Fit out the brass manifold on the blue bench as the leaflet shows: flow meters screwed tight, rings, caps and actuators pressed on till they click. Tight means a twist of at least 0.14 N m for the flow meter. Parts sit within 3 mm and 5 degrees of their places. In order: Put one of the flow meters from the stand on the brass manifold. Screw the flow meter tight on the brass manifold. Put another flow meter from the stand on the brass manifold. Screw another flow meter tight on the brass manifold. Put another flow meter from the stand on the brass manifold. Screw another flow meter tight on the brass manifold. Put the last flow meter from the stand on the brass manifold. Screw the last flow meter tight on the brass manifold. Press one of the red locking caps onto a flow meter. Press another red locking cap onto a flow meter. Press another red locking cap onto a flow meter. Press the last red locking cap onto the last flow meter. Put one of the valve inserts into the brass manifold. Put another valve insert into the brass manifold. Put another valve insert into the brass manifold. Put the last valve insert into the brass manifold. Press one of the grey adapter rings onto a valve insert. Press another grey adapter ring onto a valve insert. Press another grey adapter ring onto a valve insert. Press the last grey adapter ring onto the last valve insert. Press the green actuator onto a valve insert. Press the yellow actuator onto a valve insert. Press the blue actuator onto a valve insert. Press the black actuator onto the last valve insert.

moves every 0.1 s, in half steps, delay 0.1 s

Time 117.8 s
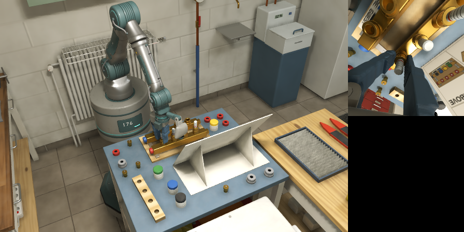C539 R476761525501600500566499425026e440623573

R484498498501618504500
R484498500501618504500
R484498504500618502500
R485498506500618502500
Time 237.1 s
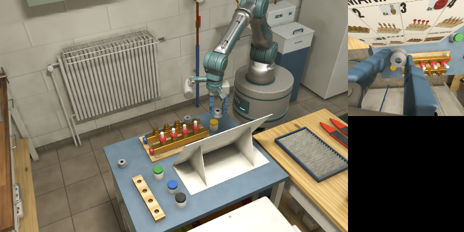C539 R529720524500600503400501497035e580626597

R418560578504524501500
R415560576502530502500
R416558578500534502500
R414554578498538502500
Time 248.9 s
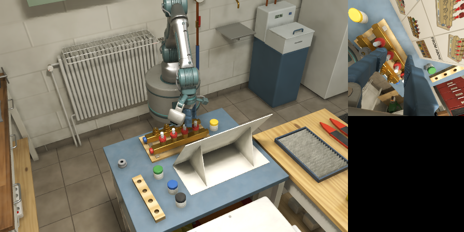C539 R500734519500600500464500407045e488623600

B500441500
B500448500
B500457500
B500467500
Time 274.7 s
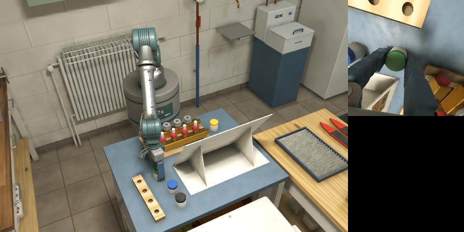C539 R467775493500600500454500589043e460646563

hold
hold
hold
R505470509
R511440521
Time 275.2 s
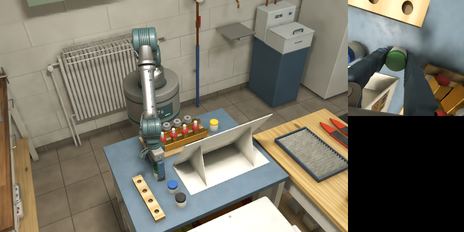C539 R468775494500600501454500589043e461645564

R524418543500498500500
R535414564500496498500
R543410581502494498500
R543410591504488497500
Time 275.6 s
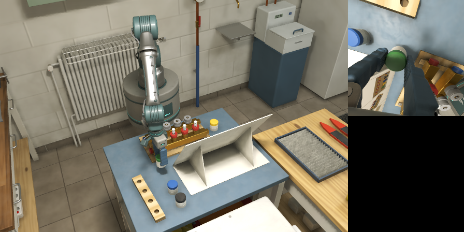C539 R473758504501600499452501588043e463630579

R537414596504478499500
R532422599504468499500
R532438599504466497500
R537458598504468497500
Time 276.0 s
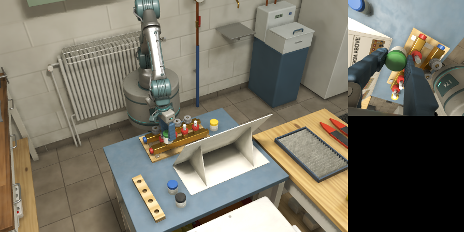C539 R481741524502600501437500578043e463617599

R548480604504472499500
R556498616502476500500
R559514619500478500500
R554524618498480500500
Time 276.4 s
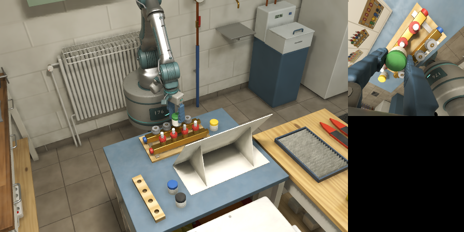C539 R491738547501600502423500564043e465611615

R546532603498484502500
R538536584500486502500
R524538555500490500500
R512534531
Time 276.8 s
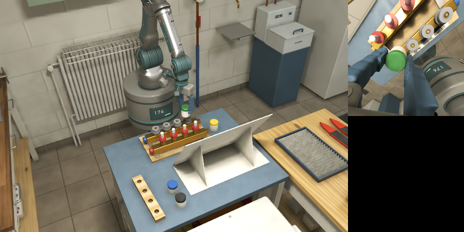C539 R500746567499600500416499555043e468610620

R504520514
hold
R498498502
hold
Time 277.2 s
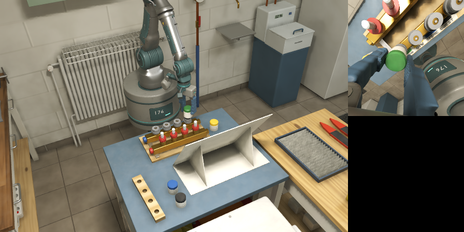C539 R501750570500600500416500554043e469611619

hold
hold
R498498500
hold
R498498500
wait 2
R496510503
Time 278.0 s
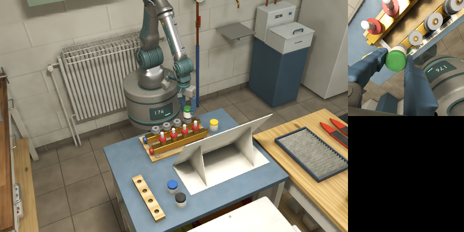C539 R501750569500600500416500554043e469611619

R494520503
R496522503
R498520502
R498518502
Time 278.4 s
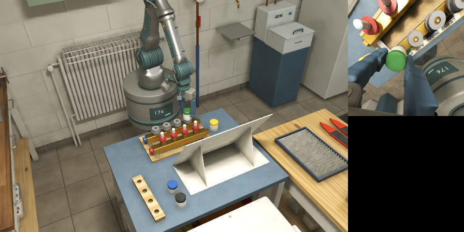C539 R500755570500600500416500554043e471612615

R498518502
R498516502
R498516502
R498516502
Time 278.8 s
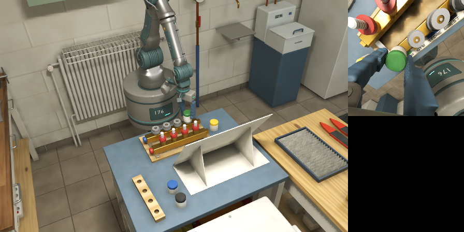C539 R500757570500600499416500554043e472613613

R498514502
R498504502
R498494502
R498492502
hold
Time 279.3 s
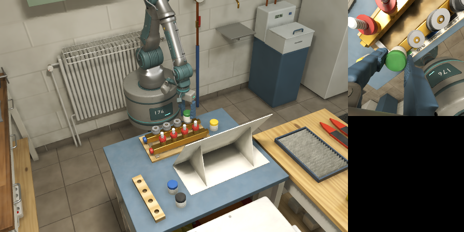C539 R500757570500600499416500554043e472613614

hold
R498496502500500500500
hold
hold
hold
R498498502
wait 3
R498498502500500500510
hold
hold
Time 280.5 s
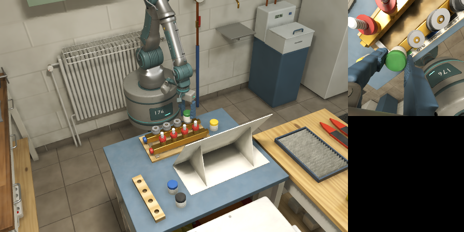C539 R500757570500600499416501554051e472613614

hold
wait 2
R496494503
R495486505
R497464505
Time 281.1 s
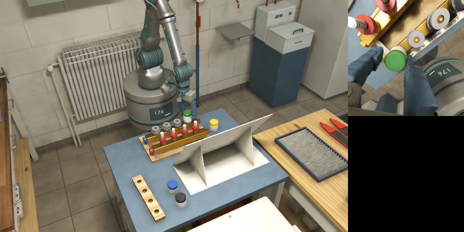C539 R500756570500600499416500554053e471612615

R498442502
R504438501500502502500
R514450502502506502500
R533470504502512500500
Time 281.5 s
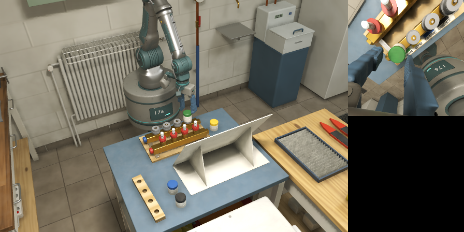C539 R501745570500600499417500555053e466609623

R549488505500516500500
R566508507500512500500
R577526506500508498500
R590542508502508498500
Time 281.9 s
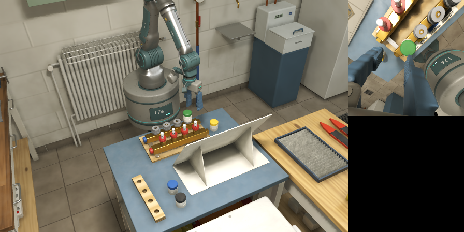C539 R513744571499600500422500563053e473611620

R594552511500510498500
R584556513500508498500
R566556511500504498500
R539548507
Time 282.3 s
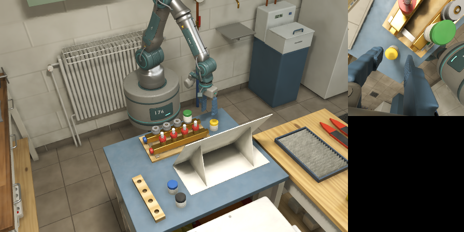C539 R531756573499600500426499567053e489618612

R519538504
R504520501
hold
hold
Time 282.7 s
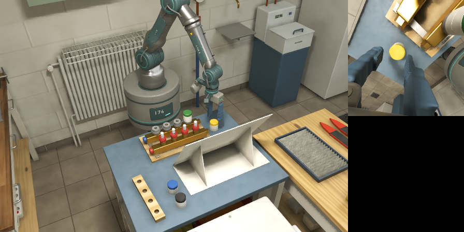C539 R536763574499600500426499568053e493621609

hold
R498526500
R498552498
R496560501
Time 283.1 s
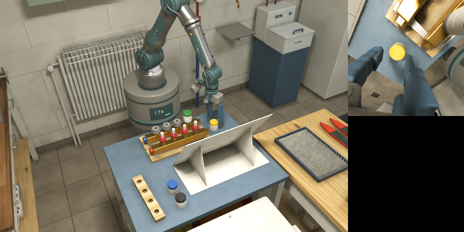C539 R535767574500600500426500568053e497624606

R498548500
R498526500
R502506498
hold
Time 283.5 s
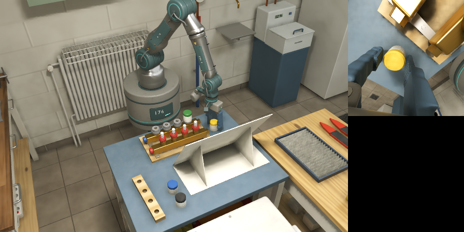C539 R536776573500600500426500568053e501628603

hold
R498496500500500500480
hold
hold
hold
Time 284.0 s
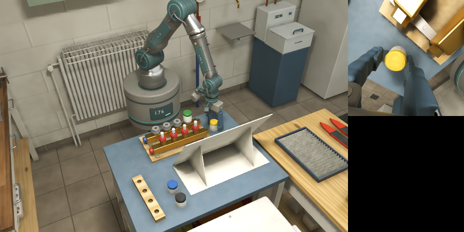C539 R536775573500600500426500568044e501628603

hold
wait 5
R496498501
hold
hold
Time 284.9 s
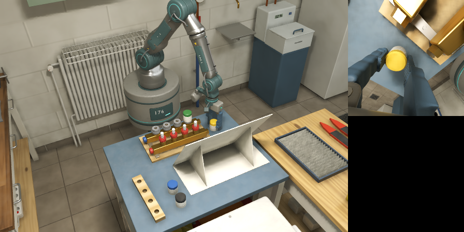C539 R536775573500600500426500568043e501628603

hold
R492468499
R481436496500502500500
R465412493498506500500
R450402489498508500500
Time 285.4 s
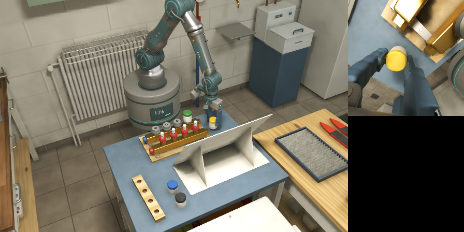C539 R533767572500600500427500568043e492621608

R435396485500508500500
R425398484500510502500
R419410487499516504500
R416424489499522504500
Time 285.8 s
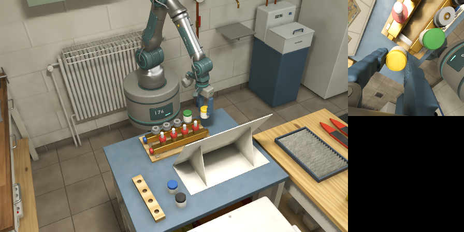C539 R520745569500600499432501574043e474611620

R409442486499526504500
R405458485499528504500
R414472489498524502500
R429484496500516500500
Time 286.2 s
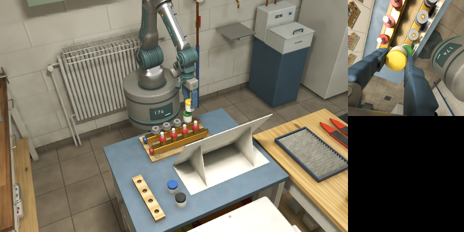C539 R501734566499600499447501585043e462608629

R447506499502510500500
R462528499502506500500
R474554500500504500500
R484566500
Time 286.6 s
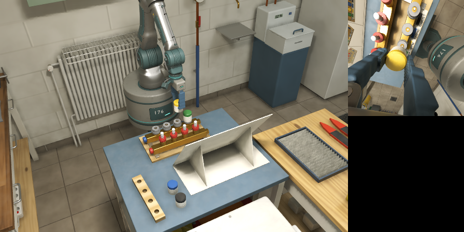C539 R490738565500600500453500588043e461608626

R490558503
R496540503500500500500
R498520502
hold
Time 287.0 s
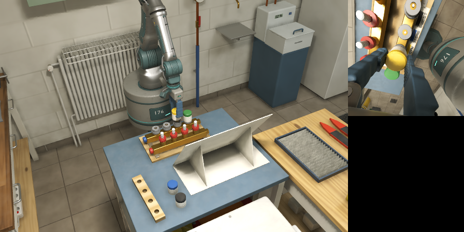C539 R489749565500600500454500589043e465610618

R498498502
hold
hold
hold
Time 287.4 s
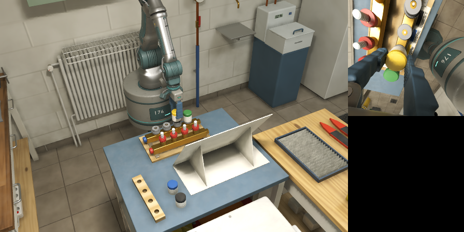C539 R489750565500600500454500589043e465610618

R500498502
R502498502
hold
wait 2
R500508502
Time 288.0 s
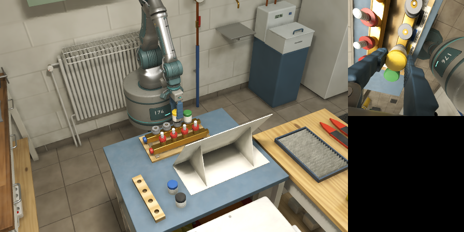C539 R489750565500600500454500589043e465610618

R500520502
R500522502
R500520502
R500518502
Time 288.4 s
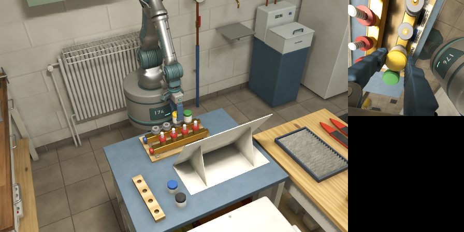C539 R489754565500600500454500589043e467612614

R498516502
R498514502
R498516502
hold
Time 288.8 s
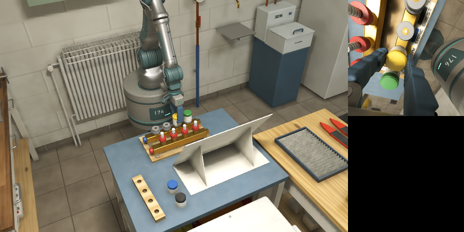C539 R489756565500600500454500589043e468612612

hold
R500504502
R498494502
R498492502
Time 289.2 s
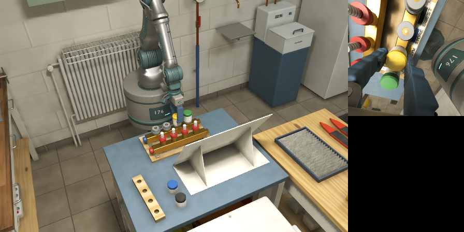C539 R489757565500600499454500589043e468612612

hold
hold
R498496502500500500500
hold
hold
hold
R498498502
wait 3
R498498502500500500510
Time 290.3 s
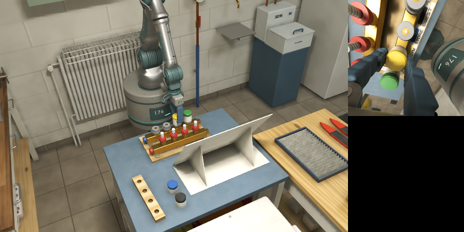C539 R489757565500600499454501589043e468612612

hold
hold
hold
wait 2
R499494504
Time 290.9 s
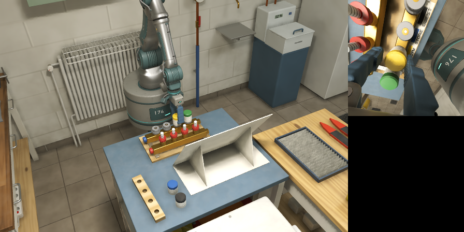C539 R489757565500600499454500589053e468612612

R499486506
R499462506
R498442502
R497442494
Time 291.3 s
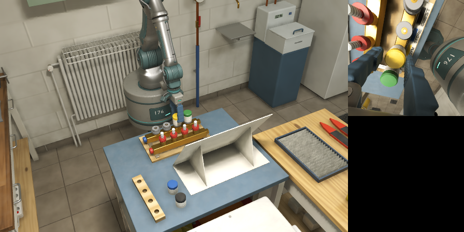C539 R489751566500600499454501589053e464610619

R494454483500500502500
R490468457499498504500
R485478433499494504500
R479490408499490506500
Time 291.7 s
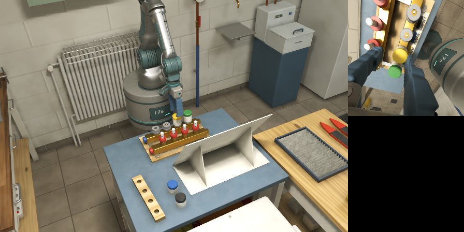C539 R488742559498600499453500588053e463610619

R475496390497486506500
R472500381496476503500
R469500377498470500500
R467506377502474498500
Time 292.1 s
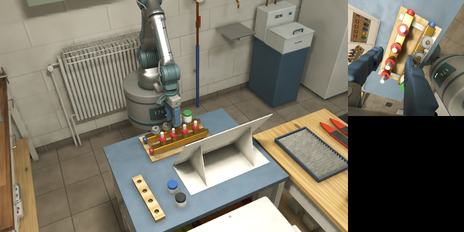C539 R482742535496600498441500581053e465616602

R469512379503482494500
R469520379503492494500
R469526379501498496500
R475530378499498496500
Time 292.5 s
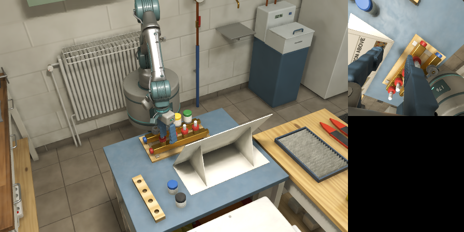C539 R476745508500600502432499574053e463628581

R484532381499494496500
R497534385498482498500
R512536393496470501500
R528538411496458503500
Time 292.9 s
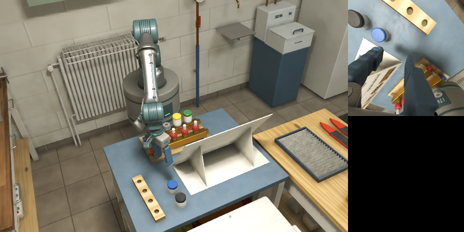C539 R474752482502600503425500567053e463647563

R537538432494452503500
R533536459494460501500
R524530481494474501500
R513516494496488501500
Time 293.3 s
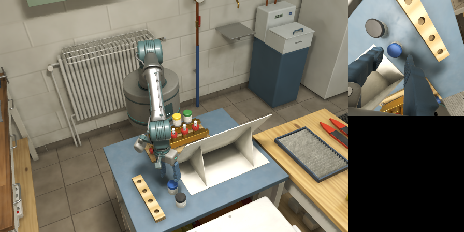C539 R480761469500600502409499542053e466659555

R506504499
hold
hold
hold
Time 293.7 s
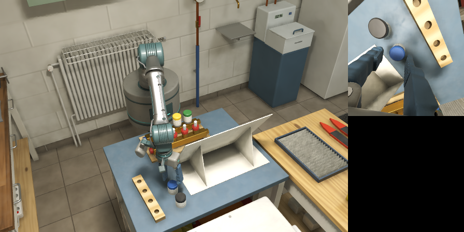C539 R481762468500600500408500539053e467660555

hold
R503496506
hold
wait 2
R501524504
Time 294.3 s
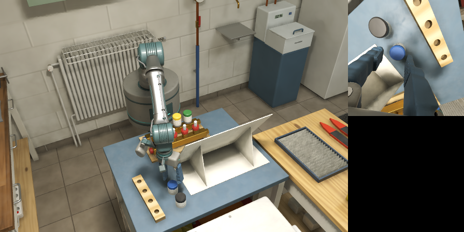C539 R481762469500600500408500539053e467659555

R501552506
R501562504
R503550504
R505526503
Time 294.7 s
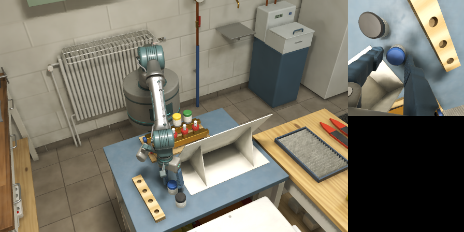C539 R481773469500600500408500539053e467665552

R506506501
hold
hold
R500498502498500500480
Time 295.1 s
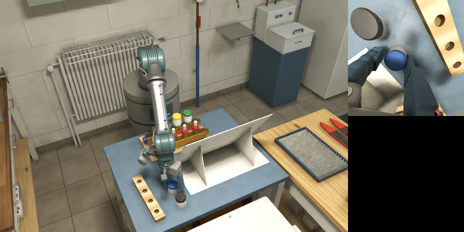C539 R482775469500600500408500539053e468666552

hold
hold
hold
hold
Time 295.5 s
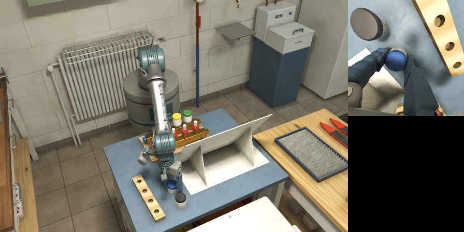C539 R482775469500600500408500539043e468666552

hold
R497470508500504500500
R494442515500508500500
R484430532502518498500
